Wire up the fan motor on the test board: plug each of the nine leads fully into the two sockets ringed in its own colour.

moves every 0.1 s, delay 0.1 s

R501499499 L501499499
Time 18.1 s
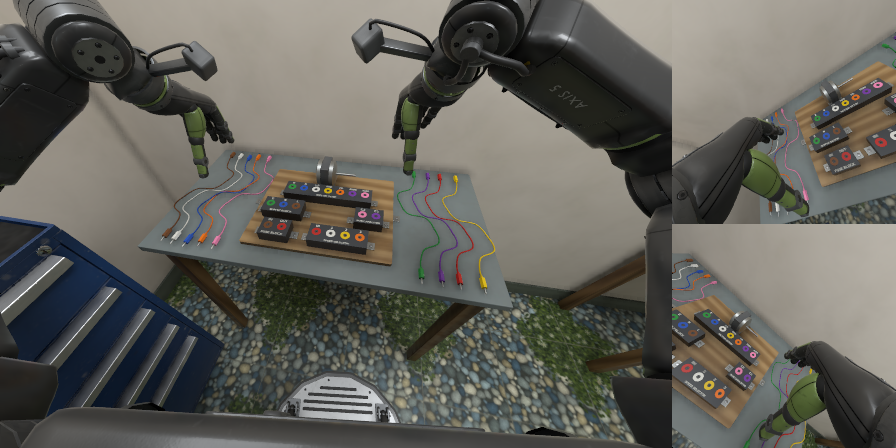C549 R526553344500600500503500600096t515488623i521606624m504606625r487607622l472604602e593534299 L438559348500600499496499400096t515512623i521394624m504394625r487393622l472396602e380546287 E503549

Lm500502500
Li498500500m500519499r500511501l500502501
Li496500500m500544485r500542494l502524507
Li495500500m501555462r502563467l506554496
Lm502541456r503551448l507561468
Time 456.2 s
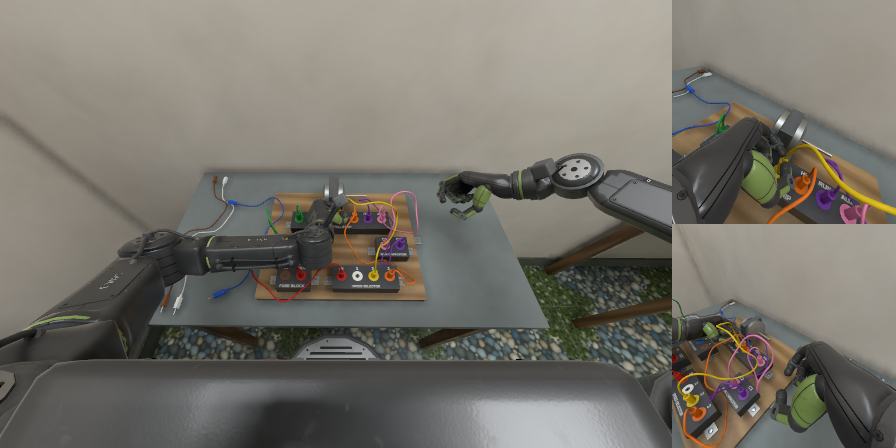C556 R561607335446581476458500591011t517528606i517566608m506544574r490541566l479539560e627552258 L498627347558565549567496426002t517466607i518444609m506455562r490457556l478458551e413594294 E500556

hold
Li506524480
hold
hold
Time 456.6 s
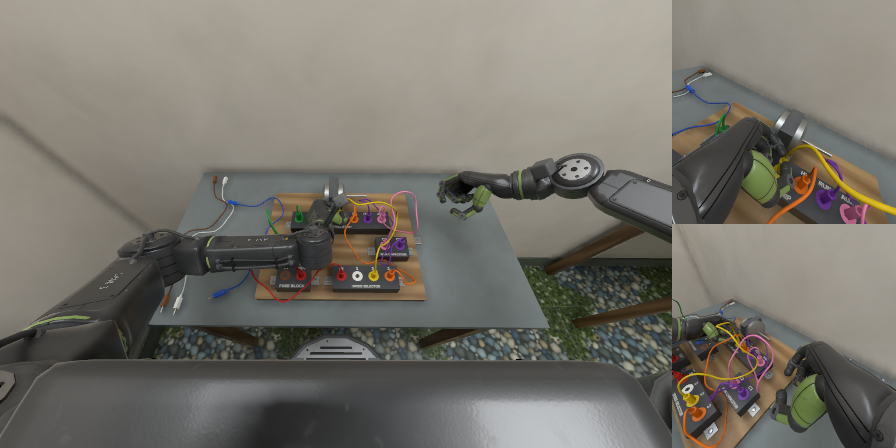C556 R561607335446581475458500591011t517528606i517566608m506544574r490541566l479539560e627552258 L498627347558565549567495426002t517466608i518444609m506455562r490457556l478458551e413594294 E500556

L500502499t503476484i505522483r500499499
L500504499t502480488i504519486m500499498r500499498l500499499
L500505499t502483490i504516489
L500504500t502481488i504518487m500499500r499500500
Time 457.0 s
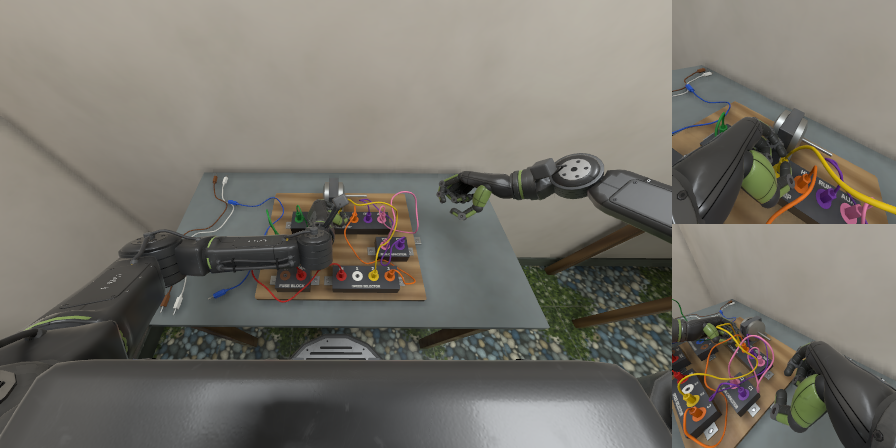C556 R561607335446581476458500591011t517528606i517566608m506544574r490541566l479539560e627552258 L499628347558565549567495426002t517466608i519444609m506455562r490456555l478458550e413595294 E500556

Lt503478486i505520485m500500501r500500501l501501501
L499503499t503475484i505522483
Lt503473481i506524480
Lt504471478i507525478
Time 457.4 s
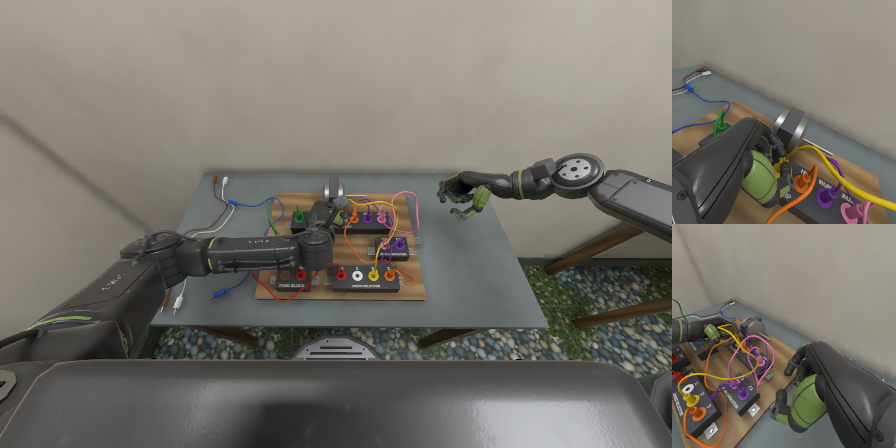C556 R561607336446581476458500591011t517528606i517566608m506544574r490541566l479539560e627552258 L499628347558565549567496426002t518466608i518444609m506454562r490456555l478458550e413595294 E500556

hold
L498500501
L497498502
L497498501501500500500
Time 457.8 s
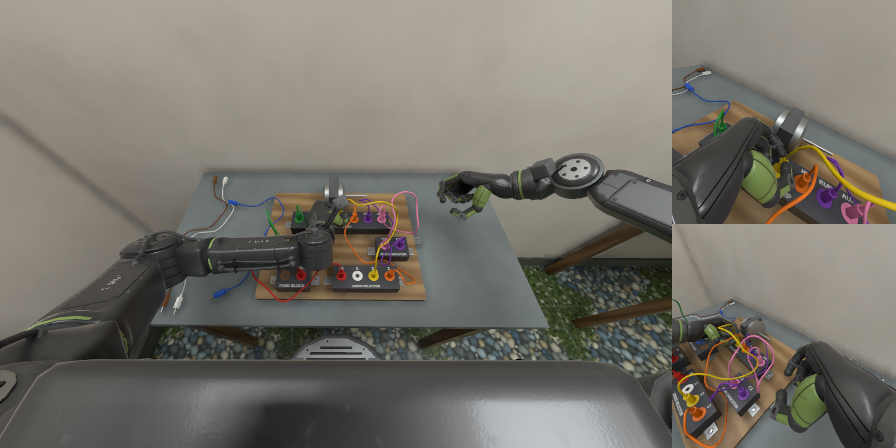C556 R561607336446581476458500591011t517528606i517566608m506544574r490541566l479539560e627552258 L499628347558565548567495426002t518466608i518444609m506454562r490456556l478458551e413595294 E500556

hold
L498498501
hold
hold
L500498499
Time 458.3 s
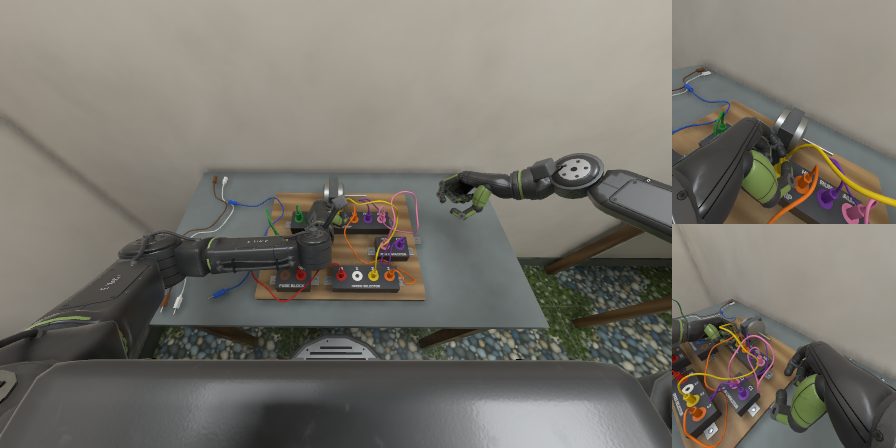C556 R561607336446581476458500591011t517528606i517566608m506544574r490541566l479539560e627552258 L498628347559565549567496426002t518466608i518444609m506454562r490456556l478458551e412595294 E500556

L502498497
L502498497t502472479i506524480
L501498497t502476483i505521484r500500499l500499499
Lt501480487i504518488m500500499r499499498
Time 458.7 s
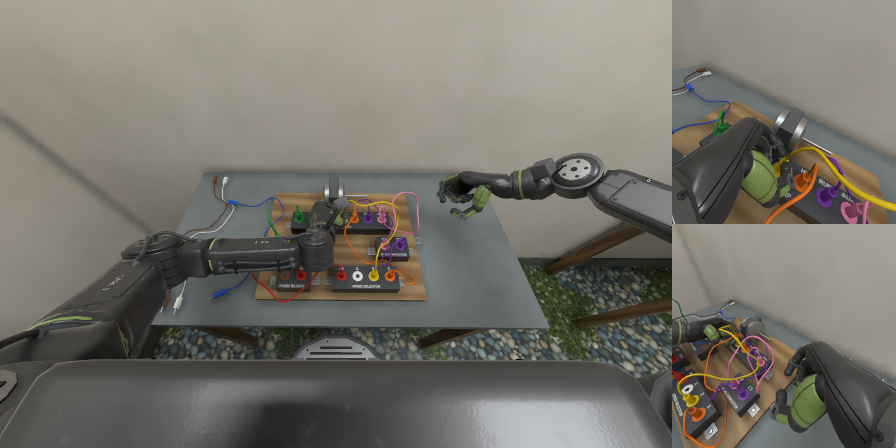C556 R561607335446581475458500591011t517528606i517566608m506544574r490541566l479539560e628552258 L499628346558565549567496426002t518466609i518444609m506454562r490456556l478458551e413596294 E500556

Lt501484490i503514491
Lt501481488i503517489r499500500
Lt502479486i504519486m500500501r500501501l500501501
Lt503477484i505521484
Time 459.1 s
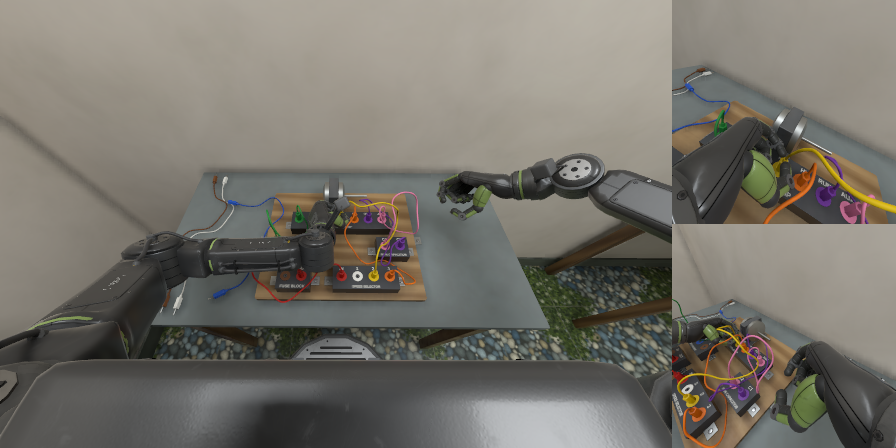C556 R561607335446581475458500591011t517528606i517566608m506544574r490541566l479539560e628552257 L499628346558565549567496426002t517466608i519444609m506454561r489456555l478457550e413596294 E500556

Lt503479486i504520485
Lt501490495i501510494
Lt501500500i501500500m500500499r500499499l500499499
Lt501503500i501497500
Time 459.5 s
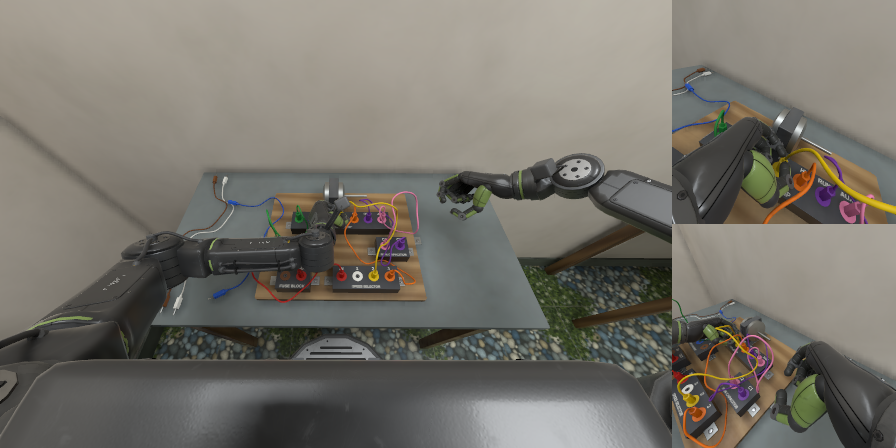C556 R561607335446581475458500591011t517528606i517566608m506544574r490541566l479539560e628551257 L499628346558565549567496426002t516466608i518444609m506454562r490457555l477458550e413596294 E500556

Lt500505500i500495500
Lt500507500i499491499m500501504r500501502l501502502
Lt500503499i499494499m500501506r500503506l502503504
Lt501500499i500498499m500502509r500504506l501502507
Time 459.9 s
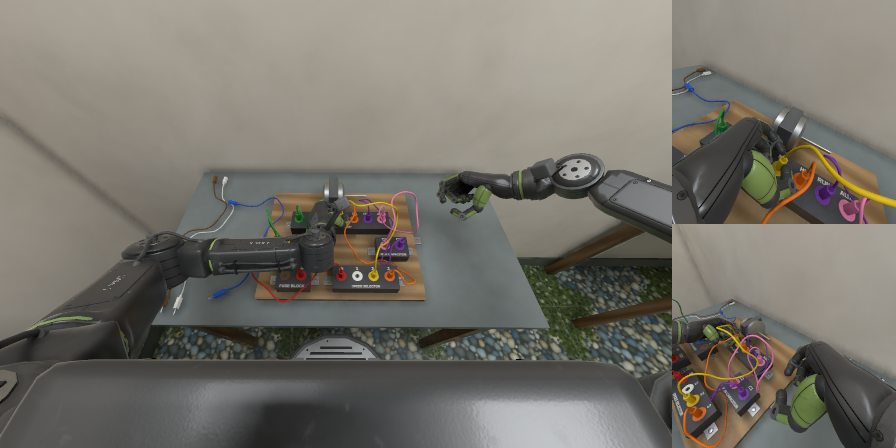C556 R561607335446581476458500591011t517528606i517566608m506544574r490541566l479539560e627552258 L499628346558565549567496426010t517471608i518437609m506455563r490457556l477459551e413596294 E500556

Li500501499m500501508r500502506l500500504
L499498500r500500504l500500502
L499497500500500501500m500500504r500499503l500500502
L498495500501500503500r500500502
